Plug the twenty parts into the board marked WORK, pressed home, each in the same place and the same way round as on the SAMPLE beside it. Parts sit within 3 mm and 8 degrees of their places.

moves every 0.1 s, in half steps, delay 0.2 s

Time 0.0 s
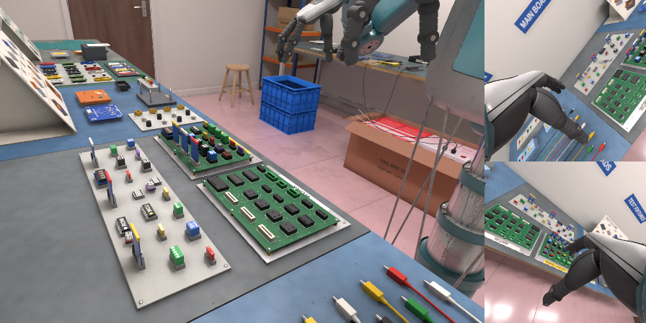C528 R538531439500600500405500470096t515488623i521606624m504606625e589523500 L544514348500600500596500530096t515512623i521394624m504394625e611487300

hold
B501499503
B503496511
B506492521
B509487532
B511484542
B514481551
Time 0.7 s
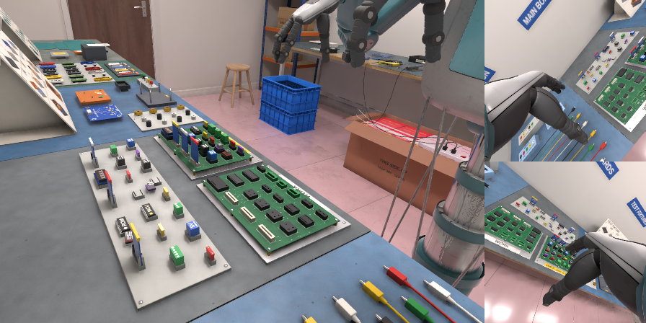C528 R534530435500600500406500466096t515488623i521606624m504606625e585523499 L545513345500600500594500534096t515512623i521394624m504394625e612487300

B517478559
B519475565
B520473570
B521472574
B522472577
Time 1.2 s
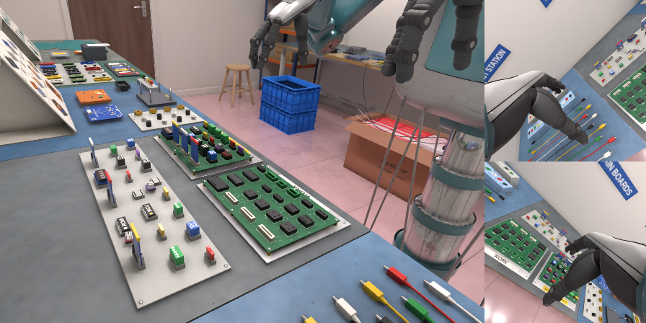C528 R519531417500600500416500446096t515488623i521606624m504606625e557523491 L549514331500600500584500553096t515512623i521394624m504394625e624487302

B523472578
B523471577
B522472575
B520474571
B519476566
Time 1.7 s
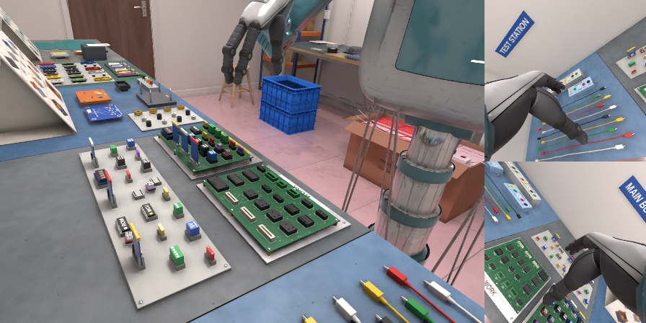C528 R506531388500600500435500424096t515488623i521606624m504606625e521523470 L560514314500600500565500576096t515512623i521394624m504394625e641487308

B517477560
B515480553
B512483544
B509487534
B506491524
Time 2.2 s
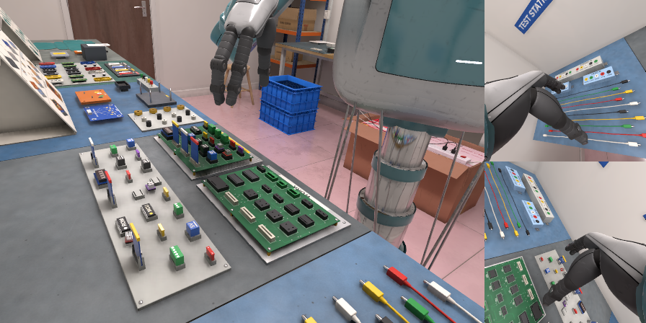C528 R502531363500600500455500411096t515488623i521606624m504606625e496523444 L571514304500600500546500589096t515512623i521394624m504394625e652487317

B504495514
hold
hold
hold
hold
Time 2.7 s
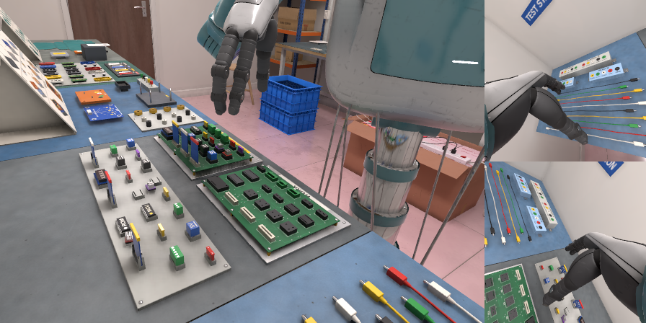C528 R502531356500600500460500408096t515488623i521606624m504606625e490523435 L575514301500600500540500592096t515512623i521394624m504394625e655487321

hold
hold
Ri499500500m500496500
Ri497500500m500476497
Ri496500500m501449480
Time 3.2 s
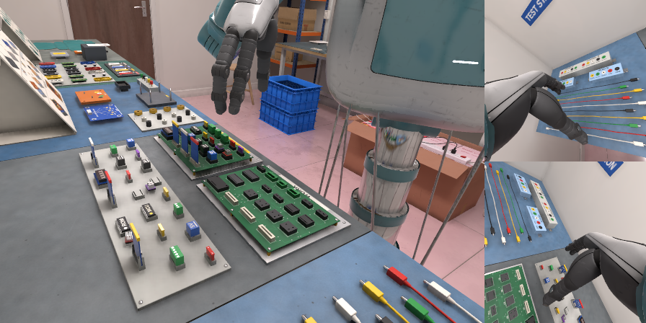C528 R503531356500600500460500408096t515488623i521606624m504606625e490523435 L575514302500600500540500592096t515512623i521394624m504394625e655487321

Ri495500500m502444456
Rm502463456
Rm501486471
hold
Rm500499494
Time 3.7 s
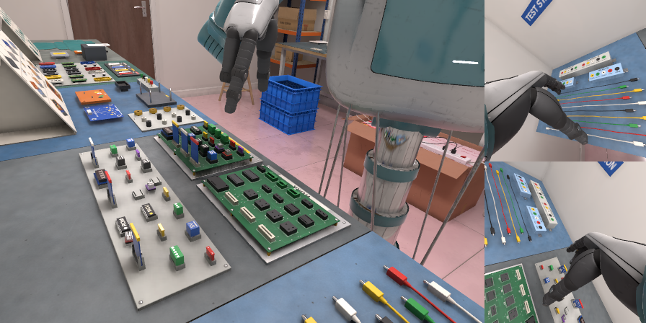C528 R502531356500600500460500408072t515488623i516605624m506545583e490523435 L575514302500600500540500592096t515512623i521394624m504394625e655487321

hold
hold
hold
R490498499500504500500t500504501i500490501
R480498499500506500500t500510501i500485501
R470506498500510500500t500511501i500484497
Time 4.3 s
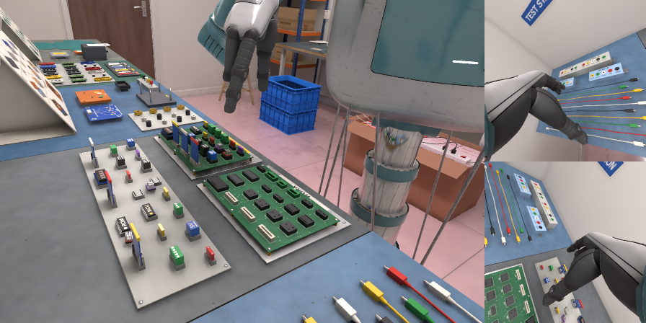C528 R502531356500600500460500408072t515488623i515605624m506544574e490523435 L575514302500600500540500592096t515512623i521394624m504394625e655487321

R460520497500514500500t500512500i500486489
R447534497500518500500t500511495i501487483
R439544498500522500500t500512489i501489486
R436556498500524500500t500512483i501490492
R436564495500522500500t501510486i501490498
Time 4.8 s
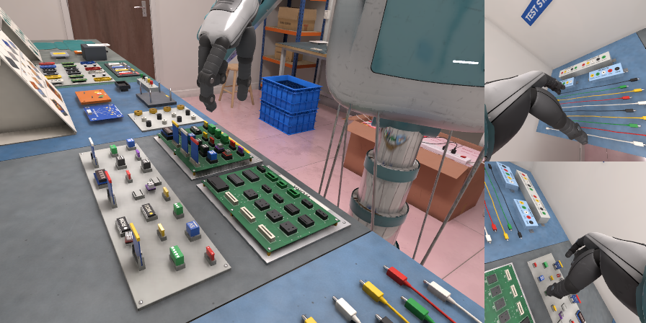C528 R493534355500600500451500413044t515503624i516581615m506544574e489522438 L575514302500600500540500592096t515512623i521394624m504394625e655487321

R436570495499522502500t501511492i501495500
R434574497499524502500t501511497i500495500
R434576497500522500500t501511499i500496500
R436576495500522500500t500504498i501494498m500500499
R437574496499524502500t499496500i500498500m500500501
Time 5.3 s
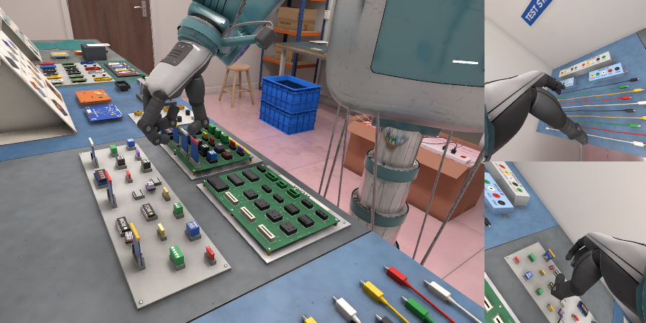C528 R476552354500600500433500426021t517521607i517569608m506544574e492525443 L575514302500600500540500592096t515512623i521394624m504394625e655487321

R439570495499522502500t500499500m500500501
R446562496499520502500t501502500m500500501
R456556496499516502500t501504500
R466546497500512500500t501504499i501495499m500500499
R476532498500508500500t501512496i502488495m500500497
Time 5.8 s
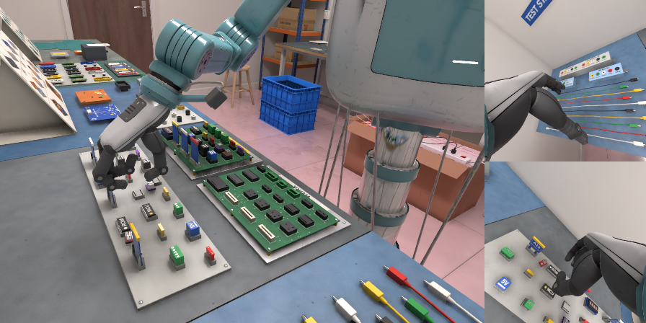C528 R459571353501600500420500440015t517525606i517566607m506544575e495527439 L575514302500600500540500592096t515512623i521394624m504394625e655487321

R487516500t500502499i500498499m500500499
R497506500t499499501i499504501m500500501
Rt499495502
hold
R500502500
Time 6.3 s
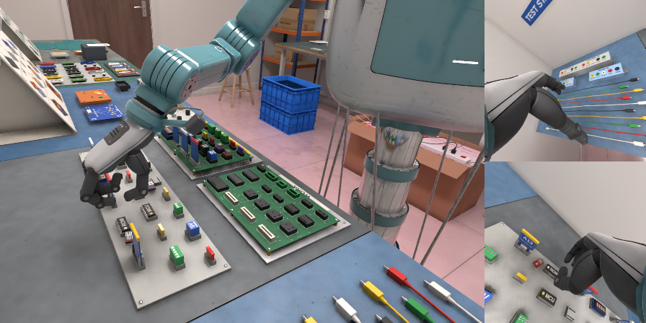C528 R454578353500600500416500446006t518531605i518562606m506543573e496528436 L575514302500600500540500592096t515512623i521394624m504394625e655487321

R500512500
R500526500
R500536497
R500538497
R498534499
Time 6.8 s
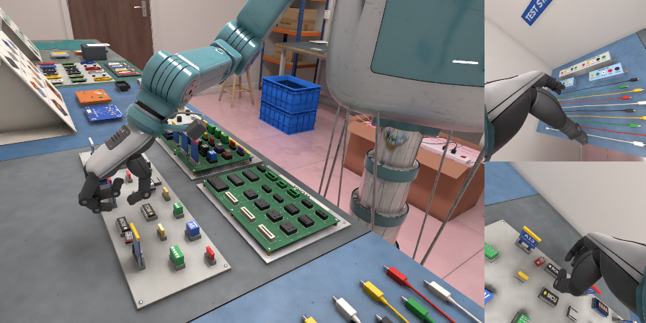C528 R454581353500600500416500446011t517528606i517566607m506543574e497528436 L575514302500600500540500592096t515512623i521394624m504394625e655487321

R500530500
R500518500
R500506500502502501500
hold
hold
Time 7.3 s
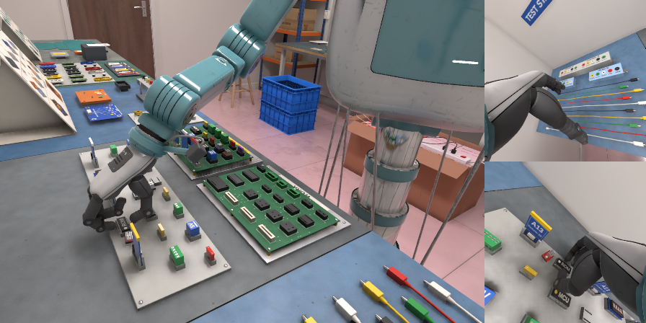C528 R454589353501600500416500445011t517528606i517566607m506543574e499529434 L575514302500600500540500592096t515512623i521394624m504394625e655487321

hold
Rt500503500i500497500
Rt501504500i501496500
Ri501495500
Rt500503500i500495500
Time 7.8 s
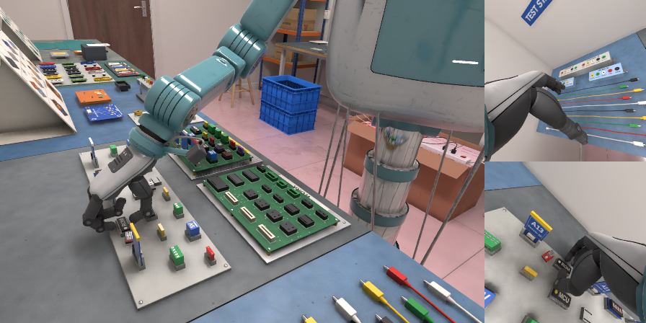C528 R454589353500600501416500446010t517529606i518565607m506543574e499529434 L575514302500600500540500592096t515512623i521394624m504394625e655487321

Ri500495500
Rt500502500i500495500
Rt500502500i501495500
Rt500499500i500499500
Rt500502499i500498498m500500498
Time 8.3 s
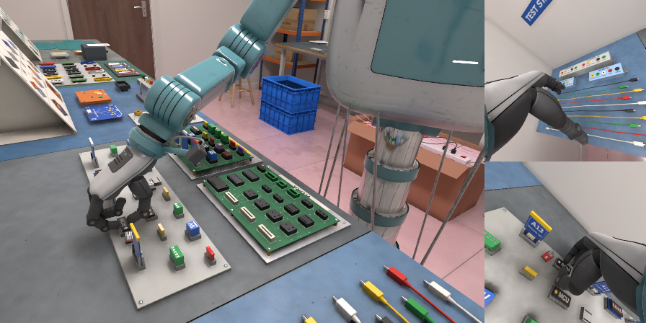C528 R454589353500600501416500446003t517533606i518558608m506543574e499529434 L575514302500600500540500592096t515512623i521394624m504394625e655487321

Rt500502498m500500497
R500500500t501504498i501496498m500500497
R500496500m500500497
R500490500i501495498m500500497
R500486500m500500497
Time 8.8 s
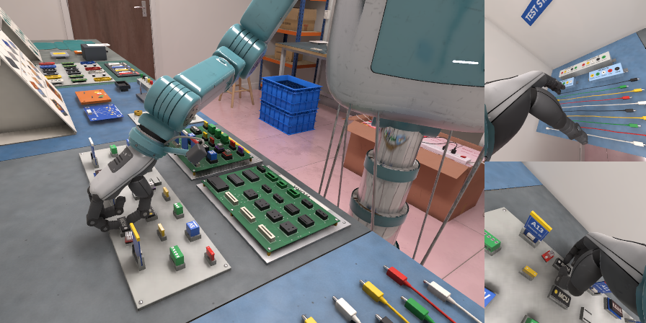C528 R454589353500600501416500446002t518533606i518558608m506543571e499529434 L575514302500600500540500592096t515512623i521394624m504394625e655487321

R500486500t500504498m500500497
hold
Rm500500497
hold
Rm500500497
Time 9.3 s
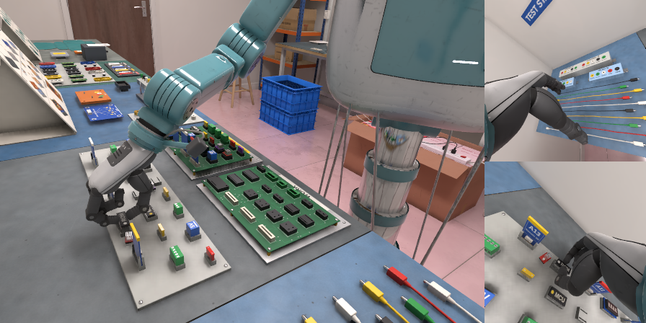C528 R454587353500600501416500446002t518533606i519558608m506544567e499529434 L575514302500600500540500592096t515512623i521394624m504394625e655487321

R503496503
R514488512e496498520
R526480522m500501498
R542476534498498499500
R555474544
R568476556
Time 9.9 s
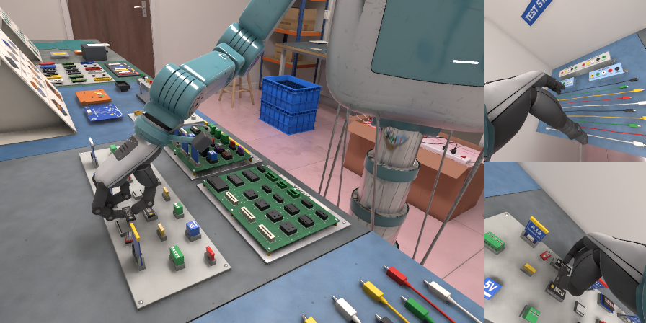C528 R457584355500600501416500446003t518533606i518558608m506544564e499529438 L575514302500600500540500592096t515512623i521394624m504394625e655487321

R579478562498498499500
R583486566
R582494567
R582502567500500497500e536496572
R583508566e540492571
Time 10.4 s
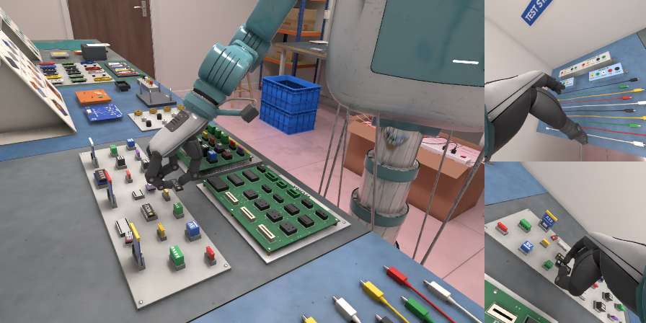C528 R475578370500600499417500445003t518533606i518558608m506545562e505531457 L575514302500600500540500592096t515512623i521394624m504394625e655487321

R583514566498498499500e547488569
R580518563498498499500e549486566
R568520556e545484555
R555520544
R541520532
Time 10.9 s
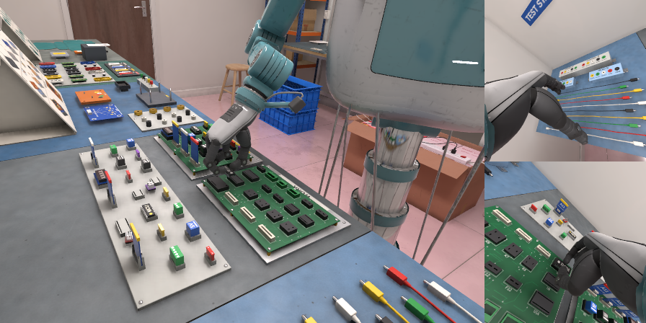C528 R497580388502600497417500444003t518533606i518558608m506545562e517528476 L575514302500600500540500592096t515512623i521394624m504394625e655487321

R529516522500500497500
R514510512
hold
R500500500
hold
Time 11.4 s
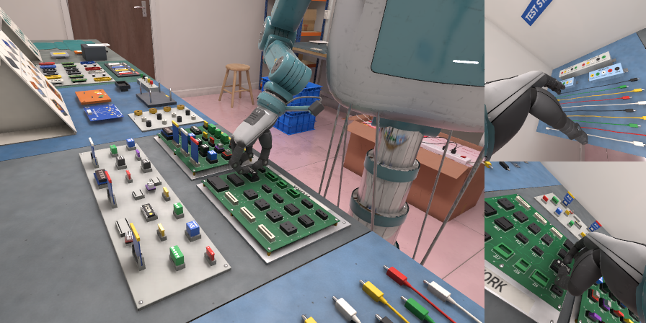C528 R507585395503600497417501444003t518533606i518558608m506545562e524525484 L575514302500600500540500592096t515512623i521394624m504394625e655487321

R500500500
R500502500
R501502498
R501504498
R500504500
R500504500
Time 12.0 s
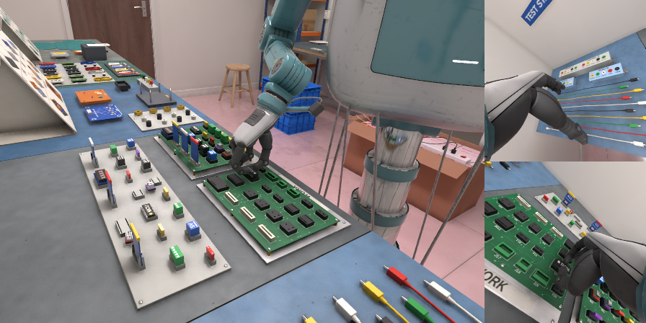C528 R507585395503600497417501444003t518533606i518558608m506545562e524526484 L575514302500600500540500592096t515512623i521394624m504394625e655487321

R500504500
hold
hold
hold
Rt500508496i502491495m500500502
R500506500t501514492i503486491
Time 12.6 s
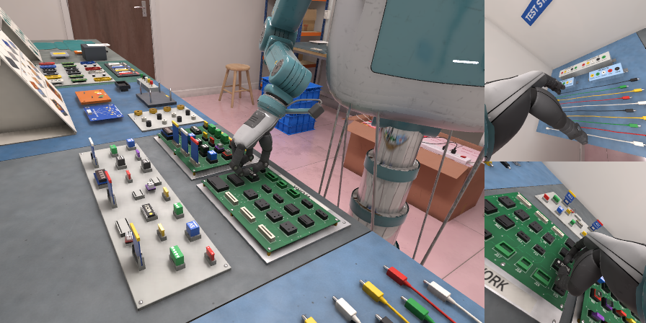C528 R507586395503600497417501444003t518533606i518558608m506545562e524526483 L575514302500600500540500592096t515512623i521394624m504394625e655487321

R500510500t501517490i503483489m500500501
R500514503
R499520504m500500499
R499524504
R500526503t502517491
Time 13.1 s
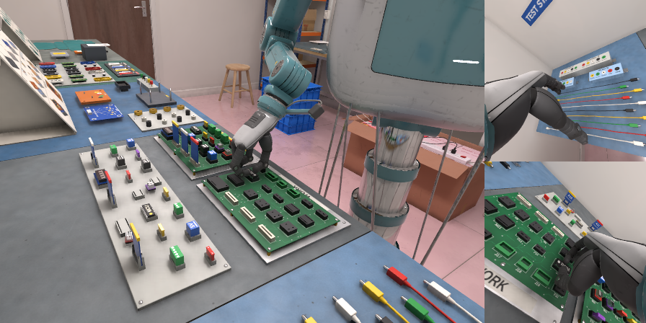C528 R507586395503600496417500444003t518534606i519558608m506545564e525526484 L576513302500600500540500592096t515512623i521394624m504394625e655487321

R500526503
hold
R500520503
R500512500
R500506500
R500502500
